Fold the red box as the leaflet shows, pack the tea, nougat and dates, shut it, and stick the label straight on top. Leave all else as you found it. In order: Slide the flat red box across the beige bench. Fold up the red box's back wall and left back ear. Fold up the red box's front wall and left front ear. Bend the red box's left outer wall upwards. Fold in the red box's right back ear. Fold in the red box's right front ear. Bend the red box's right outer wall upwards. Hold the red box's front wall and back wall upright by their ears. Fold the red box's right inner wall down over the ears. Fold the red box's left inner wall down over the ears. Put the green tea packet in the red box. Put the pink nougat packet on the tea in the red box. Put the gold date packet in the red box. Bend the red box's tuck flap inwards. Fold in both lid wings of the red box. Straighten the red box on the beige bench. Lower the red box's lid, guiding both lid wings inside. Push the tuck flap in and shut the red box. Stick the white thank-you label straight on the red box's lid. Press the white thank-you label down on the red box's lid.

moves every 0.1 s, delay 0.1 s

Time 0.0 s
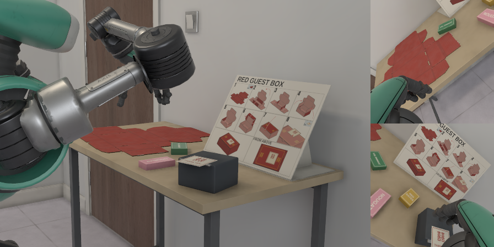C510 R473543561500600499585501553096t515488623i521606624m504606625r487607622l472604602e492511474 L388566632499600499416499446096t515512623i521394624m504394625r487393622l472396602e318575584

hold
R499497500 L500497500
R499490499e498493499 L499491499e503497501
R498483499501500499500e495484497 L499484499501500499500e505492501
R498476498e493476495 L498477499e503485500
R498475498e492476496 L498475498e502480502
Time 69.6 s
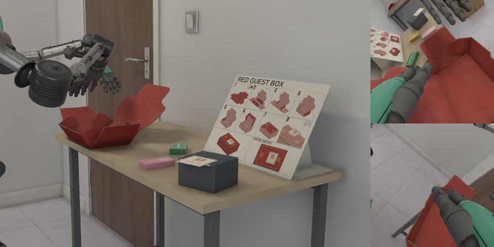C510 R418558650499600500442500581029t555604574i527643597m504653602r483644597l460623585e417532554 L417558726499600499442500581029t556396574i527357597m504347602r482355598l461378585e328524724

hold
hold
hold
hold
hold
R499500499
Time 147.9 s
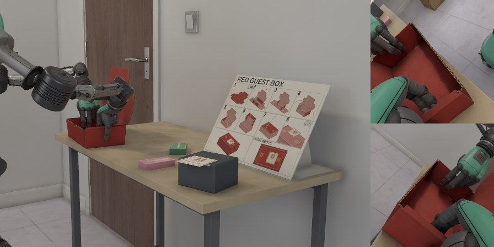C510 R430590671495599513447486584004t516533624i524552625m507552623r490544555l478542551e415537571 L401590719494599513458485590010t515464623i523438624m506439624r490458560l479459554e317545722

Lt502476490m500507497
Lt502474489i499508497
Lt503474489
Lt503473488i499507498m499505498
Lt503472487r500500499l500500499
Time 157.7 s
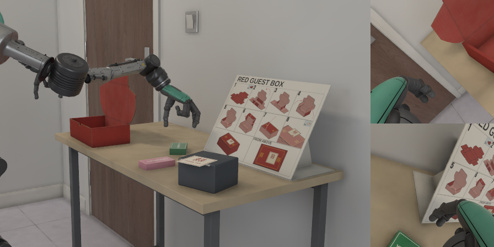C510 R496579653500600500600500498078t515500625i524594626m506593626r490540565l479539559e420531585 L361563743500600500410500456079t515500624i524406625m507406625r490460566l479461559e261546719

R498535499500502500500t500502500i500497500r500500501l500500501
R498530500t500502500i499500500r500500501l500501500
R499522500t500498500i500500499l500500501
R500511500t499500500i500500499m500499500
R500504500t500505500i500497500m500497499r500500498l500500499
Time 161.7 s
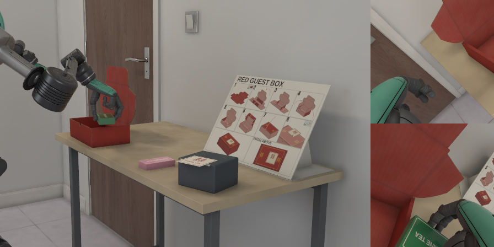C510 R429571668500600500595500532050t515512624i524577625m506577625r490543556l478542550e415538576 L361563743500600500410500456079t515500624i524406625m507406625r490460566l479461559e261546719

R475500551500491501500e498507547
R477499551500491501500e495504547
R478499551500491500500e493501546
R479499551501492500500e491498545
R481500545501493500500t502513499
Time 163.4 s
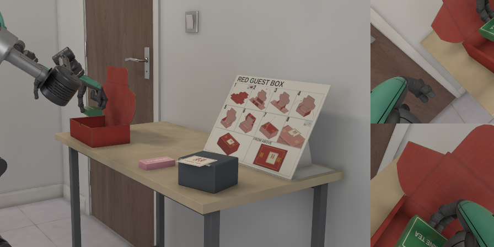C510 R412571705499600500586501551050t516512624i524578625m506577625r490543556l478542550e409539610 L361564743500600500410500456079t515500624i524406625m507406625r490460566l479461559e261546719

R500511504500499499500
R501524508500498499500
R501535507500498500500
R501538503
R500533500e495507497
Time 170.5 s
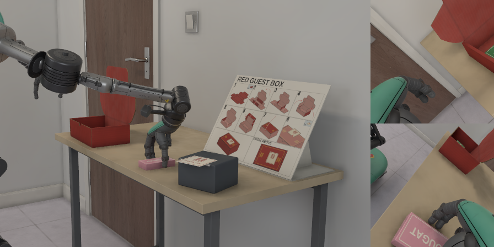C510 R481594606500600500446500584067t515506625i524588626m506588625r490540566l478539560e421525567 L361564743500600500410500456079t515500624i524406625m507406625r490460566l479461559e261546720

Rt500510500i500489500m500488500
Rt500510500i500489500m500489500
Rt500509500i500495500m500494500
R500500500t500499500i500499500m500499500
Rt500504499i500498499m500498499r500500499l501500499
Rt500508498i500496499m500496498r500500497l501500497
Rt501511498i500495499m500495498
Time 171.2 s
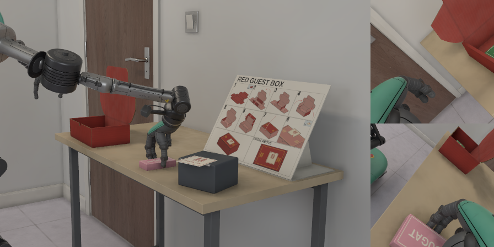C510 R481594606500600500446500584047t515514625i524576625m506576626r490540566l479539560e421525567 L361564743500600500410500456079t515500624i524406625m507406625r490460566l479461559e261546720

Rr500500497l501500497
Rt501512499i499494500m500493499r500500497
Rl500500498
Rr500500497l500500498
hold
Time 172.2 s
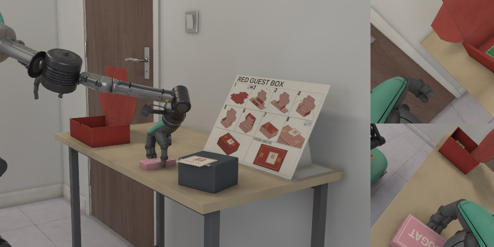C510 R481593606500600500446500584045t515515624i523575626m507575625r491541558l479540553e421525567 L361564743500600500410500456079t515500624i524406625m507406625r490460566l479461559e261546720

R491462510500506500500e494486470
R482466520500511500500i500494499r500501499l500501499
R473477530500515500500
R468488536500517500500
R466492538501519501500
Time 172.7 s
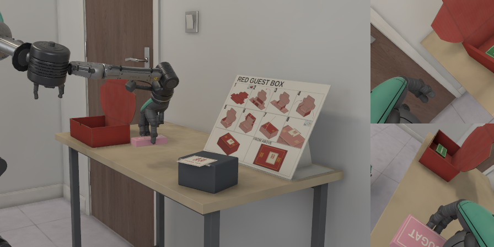C510 R470578617501600499464501593044t515515624i524575626m507575625r490542556l478542551e416518549 L361564743500600500410500456079t515500624i524406625m507406625r490460566l479461559e261546719

R466493538501519501500
R466494538501519500500
R467494539501519500500
R467493539501519500500e500495497
R467493539500519500500e502498501
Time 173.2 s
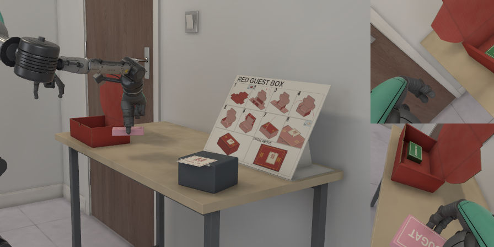C510 R452574638500600500498500600044t515515624i524575626m507575625r490542556l478542551e413516543 L361564743500600500410500456079t515500624i524406625m507406625r490460566l479461559e261546719

R467493538500519500500e504503507
R467493538501519500500
R468494539501519500500
R470495541500519500500
R473496543500520500500
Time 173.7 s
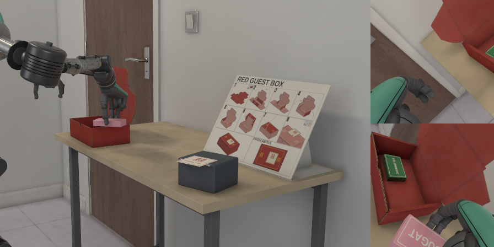C510 R436572656500600500528500596044t515515624i524575626m507575625r490542556l478542551e415519548 L361563743500600500410500456079t515500624i524406625m507406625r490460566l479461559e261546719

R476497544501520500500
R478498544501519500500
R479498545500519500500
R479498547500519500500
R479499547500519499500e496514561
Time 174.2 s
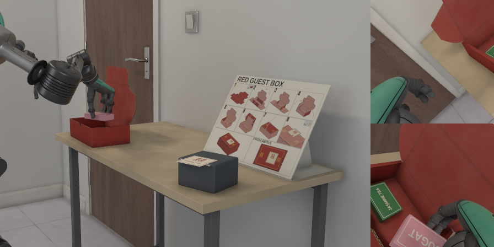C510 R422571682499600500562501578044t515515624i524575626m507575625r490542556l478542551e417535579 L361564743500600500410500456079t515500624i524406625m507406625r490460566l479461559e261546719

R479499547500519499500e492509562
R480499545500518500500e487507561
R481500541500516500500e485504554
R484500534500514499500
R491499520
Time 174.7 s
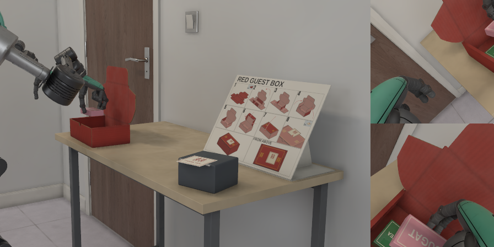C510 R412571704500600499584501555044t515515624i524575626m507575625r490542556l478542551e410538609 L361564743500600500410500456079t515500624i524406625m507406625r490460566l479461559e261546719

R497499506501502500500
hold
hold
R500499500500500500500
hold
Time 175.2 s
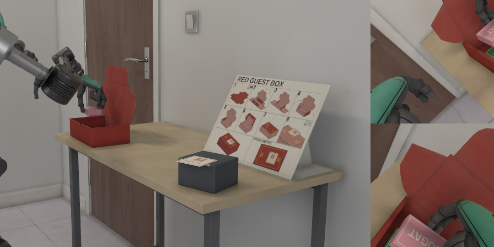C510 R411571706500600500585500553044t515515624i524575626m507575625r490542556l478542551e410538610 L361564743500600500410500456079t515500624i524406625m507406625r490460566l479461559e261546719

R501505501
R505516502
R505524503
R502527502
R500525500
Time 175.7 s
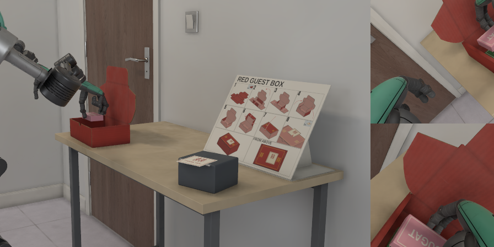C510 R413578707500600500585500553044t515515624i524575626m507575625r490542556l478542551e408539610 L361564743500600500410500456079t515500624i524406625m507406625r490460566l479461559e261546719

R500520500
R500515500
R500511499
R500507500
hold
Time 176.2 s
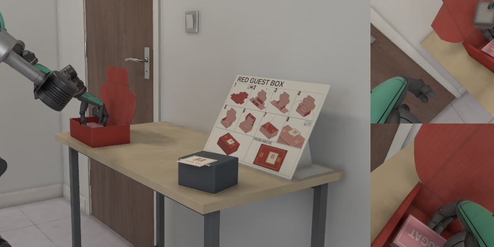C510 R413588707500600500585500553044t515515624i524575626m507575625r490542556l478542551e406543609 L361564743500600500410500456079t515500624i524406625m507406625r490460566l479461559e261546719

Rt502512499m499494499r500501500
hold
hold
Rt500506499i499497499m500497499
Rt499500500i501500500m501500500r500499500
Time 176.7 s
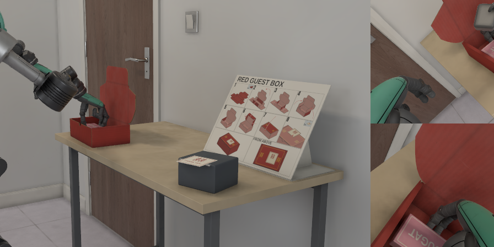C510 R413588707500600500585500553044t516515625i524575626m506574626r490543556l478542551e406543609 L361564743500600500410500456079t515500624i524406625m507406625r490460566l479461559e261546719

Rt499499500i500501500m500501500
Rt500499500i500502500m500502500
Rt500499500i500502500m500502500
Rt500498500i500503500m500503500
Rt500493500i500509500m500509500r500500503l500499503
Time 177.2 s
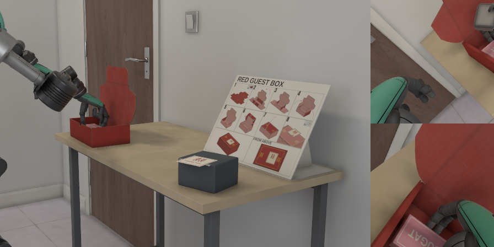C510 R413588707500600500585500553050t516513625i524578626m507577626r490542556l478542551e406543609 L361564743500600500410500456079t515500624i524406625m507406625r490460566l479461559e261546719

Rt500488500i500513500m500514500r500499504
Rt499488500i500514500m500514500r500497504l501498506
Rt499493500r500499505l500499503
Rr500500504l501498503
Rr500501503l501499503
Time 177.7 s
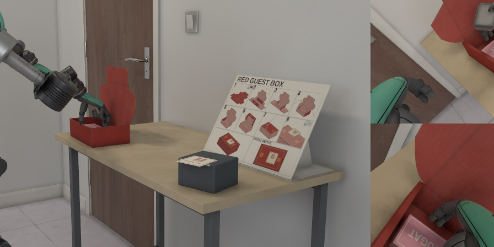C510 R413588707500600500585500553080t515499625i524594626m507594626r490540563l478540556e406543609 L361564743500600500410500456079t515500624i524406625m507406625r490460566l479461559e261546719

Rr500500502
Rr500500502
R500496499l500500501
R500489499
R499481499e506492502
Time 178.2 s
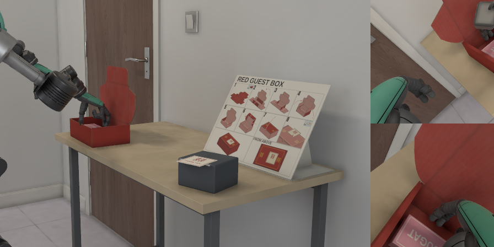C510 R413586707500600500585500553080t515499625i524595626m507594626r490540566l479539559e406542609 L361564743500600500410500456079t515500624i524406625m507406625r490460566l479461559e261546719

R498475499
R497472498
R494471497
R499477486500497500500
R511487468500491500500
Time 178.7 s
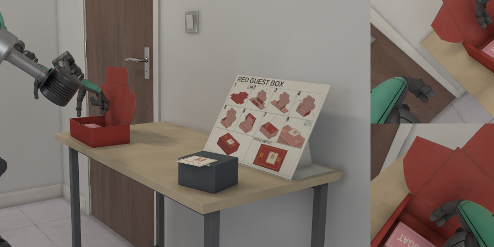C510 R411573706500600501584500554080t515499625i524595626m507594626r490540566l479539559e409539610 L361564743500600500410500456079t515500624i524406625m507406625r490460566l479461559e261546719

R520494454499486500500e520495444
R523496449499484500500e518490437
R523496449500484501500e513487435
R522496450500484501500
R523496450500484500500
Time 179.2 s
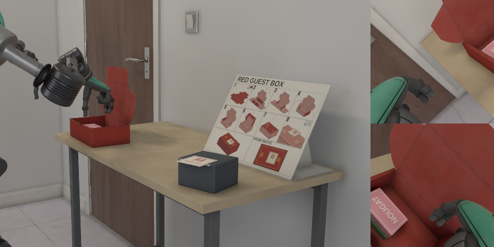C510 R423570679500600500566500575080t515499625i524595626m507594626r490540566l479539559e418534576 L361564743500600500410500456079t515500624i524406625m507406625r490460566l479461559e261546719

R524496451500484500500
R526497451499484501500
R528497452499484501500
R531497454500484501500
R533497456500484500500
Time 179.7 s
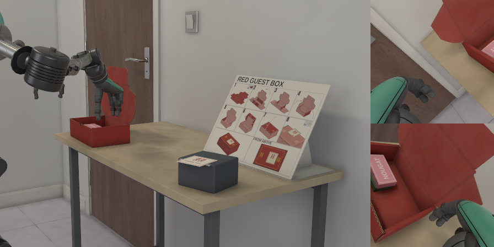C510 R436568656500600500543500590080t515499625i524595626m507594626r490540566l479539559e416522552 L361564743500600500410500456079t515500624i524406625m507406625r490460566l479461559e261546719

R534498457500484500500
R534497457500484500500
R534497457500484500500
R534497458500484501500
R534498458500484501500
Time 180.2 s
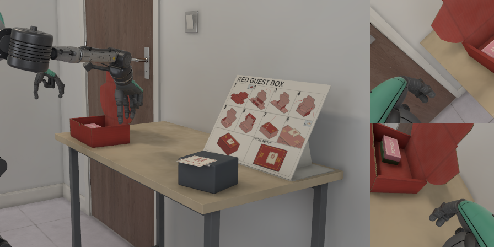C510 R457566631500600500513500599080t515499625i524595626m507594626r490540566l479539559e410509537 L361564743500600500410500456079t515500624i524406625m507406625r490460566l479461559e261546719

R534498458500484500500
R534497458499483500500
R534497458499483500500e509505512
R535497458500484500500
R535498458500484500500
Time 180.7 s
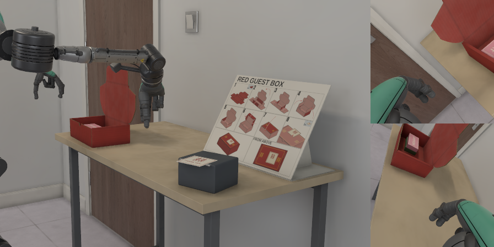C510 R476565608500600501484499599080t515499625i524595626m507594626r490540566l479539559e413511541 L361564743500600500410500456079t515500624i524406625m507406625r490460566l479461559e261546719

R532498461499485500500
R528498466499487499500
R519498476499490499500
R509499489
hold
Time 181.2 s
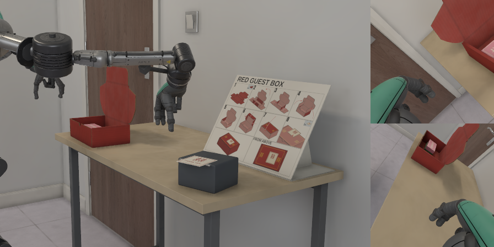C510 R488564594500600501464499593080t515499625i524595626m507594626r490540566l479539559e420513554 L361564743500600500410500456079t515500624i524406625m507406625r490460566l479461559e261546719

hold
hold
B503497500
B510490500
B519480500
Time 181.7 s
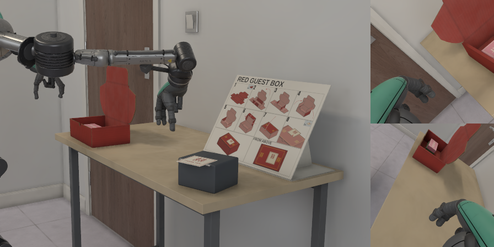C510 R489563593501600500464500593080t515499625i524595626m507594626r490540566l479539559e422513554 L362563743500600500410500456079t515500624i524406625m507406625r490460566l479461559e263546719

R504504499 B528471500
B533466500
R503503499500500501500 B533466500
B527471499
B519480499
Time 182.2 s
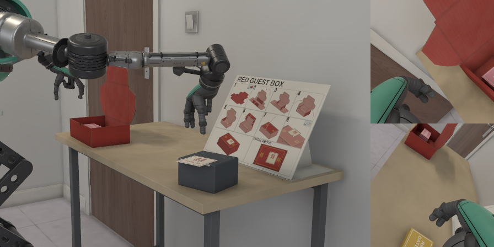C510 R512565589499600500464500593080t515499625i524595626m507594626r490540566l479539559e441513551 L385564739499600500410499456079t515500624i524406625m507406625r490460566l479461559e281546716

B509491500
hold
hold
hold
hold
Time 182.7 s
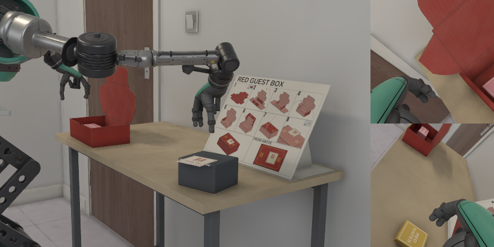C510 R515564589500600500464500593080t515499625i524595626m507594626r490540566l479539559e448513550 L388564738500600500410500456079t515500624i524406625m507406625r490460566l479461559e289546715

hold
hold
hold
hold
hold
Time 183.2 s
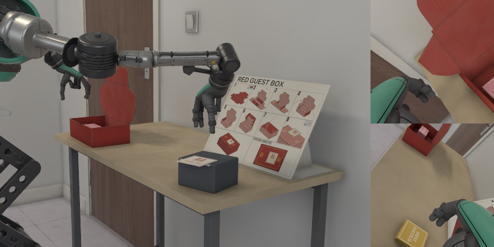C510 R515564589500600500465500593080t515499625i524595626m507594626r490540566l479539559e448513550 L389564738500600500410500456079t515500624i524406625m507406625r490460566l479461559e289546715

hold
R500511500
R500521500
R500524501
R500520501
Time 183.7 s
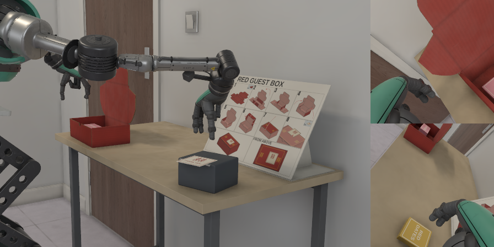C510 R516570588500600500465500593080t515499625i524595626m507594626r490540566l479539559e448515550 L389564738500600500410500456079t515500624i524406625m507406625r490460566l479461559e289546715

R499512500
R500504500
hold
hold
R497507510i500498500m500498500
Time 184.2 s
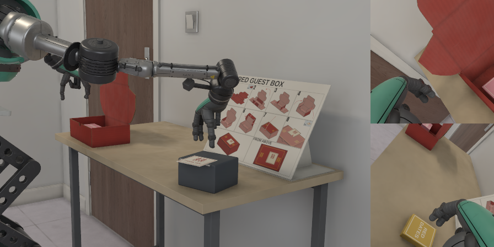C510 R516574589500600500465500593080t515499625i524595626m507594626r490540566l479539559e448517552 L389564738500600500410500456079t515500624i524406625m507406625r490460566l479461559e289546715

R494517520500499500500t500503500i500496500m500496500
R492525525
R493527524i500496500m500497500
R495528517t500502500
R497526508t500503500
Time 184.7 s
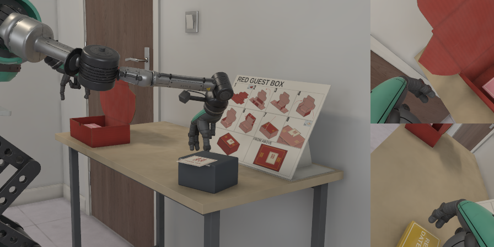C510 R512585599500600500464500593073t515502625i524590626m507590626r490540566l479539559e447521555 L389564738500600500410500456079t515500624i524406625m507406625r490460566l479461559e289546715

R499522502t500502500m500498499
R500517500t500499500m500499500
R500509500t500499500m500499500
Rt500505500i499497500m500497500r500500499l500500499
Rt500499500i500501500m500501500r499500500l500501500
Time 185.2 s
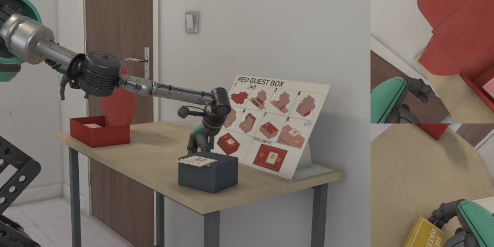C510 R512594600500600500464500593070t515503625i524589626m507588626r490540566l479539559e447525559 L389564738500600500410500456079t515500624i524406625m507406625r490460566l479461559e289546715

Rt500502500i500498500m500499500
Rm500497500r500500501l500500501
R500500500t500507500i500492500m500491500
Rt500509500i500489500m500488500
Rt500509500i500489500m500493500
Rt500509500i500495500m500504500
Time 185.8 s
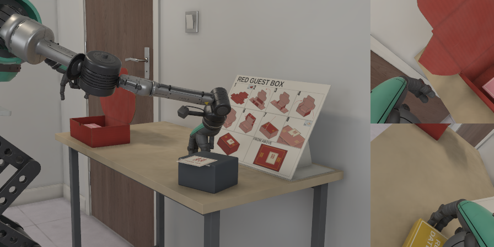C510 R512594600500600500464500593052t515511625i524579626m506578626r490540566l478539560e447525559 L389564738500600500410500456079t515500624i524406625m507406625r490460566l479461559e289546715

Rt500501499i500500499m500498499
Rt501505499i499497499m500495499r500500498l501500498
Rt502508499i499493499m500492499r500500497
Rt501510499r500500497l501500497
Rt501513499i500493500m500494499r500500497
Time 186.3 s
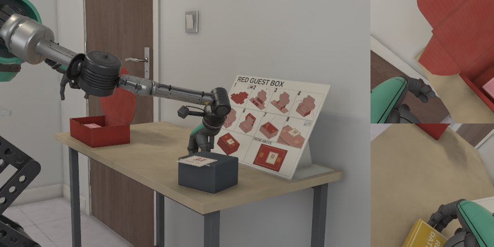C510 R512594600500600500464500593050t515511624i524577625m507577625r490540564l479539558e447525559 L389564738500600500410500456079t515500624i524406625m507406625r490460566l479461559e289546715

Rt500513499r500500497l501500497
Ri499493499m500494499r500500497
Rr500500497l500500498
Rr500500497l500500498
hold
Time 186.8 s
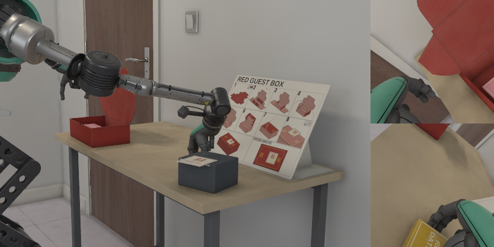C510 R512594600500600500464500593050t515512624i524577625m507577625r490540559l479539554e447525559 L389564738500600500410500456079t515500624i524406625m507406625r490460566l479461559e289546715

Rt501512499r500501498l500501498
R500497500
R500483500
R498468501r499501499l500501499
R489463508500504499500e493485468
R478467516500509500500
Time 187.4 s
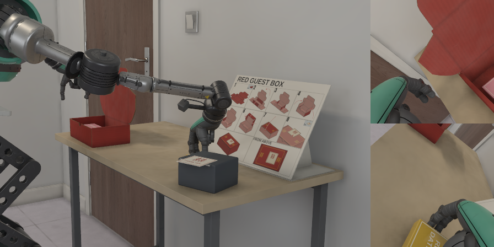C510 R511586601500600500464500593050t515512624i524576625m507577625r490541557l479541552e446522552 L389564738500600500410500456079t515500624i524406625m507406625r490460566l479461559e289546715

R467478524500513500500i500494499r500501499l500501499
R461489530501515500500
R458495532501516501500
R457496532501516501500
R457495532501516500500
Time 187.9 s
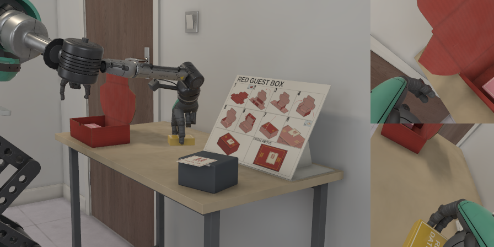C510 R495577613500600499486501599050t515512624i524576625m507577625r490542556l478542551e439516536 L389564738500600500410500456079t515500624i524406625m507406625r490460566l479461559e289546715

R457495533501517500500
R458495533501517500500
R458495533501516500500
R458495532500516501500
R458495532500517501500
